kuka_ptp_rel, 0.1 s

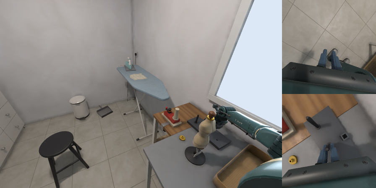R joints 32 61 -36 49 -105 53 -9, 482 -637 863, 35 -9 -93, -24 -97 0, 11. L joints -19 12 3 32 -89 12 -57, 61 353 487, 22 -1 -98, 49 -86 12, 15. Torso joints 498. Base. Camera 115 -30 1449, 81 -28 -51, -33 -95 0

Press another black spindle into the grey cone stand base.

R: PTP_REL {A1 0.30, A2 -0.19, A3 0.06, A4 -0.64, A5 0.23, A6 0.24, A7 -0.58}
R: GRIP(29.7)
L: PTP_REL {A1 0.02, A2 -0.01, A3 0.02, A4 -0.04, A5 0.02, A6 0.00, A7 -0.06}
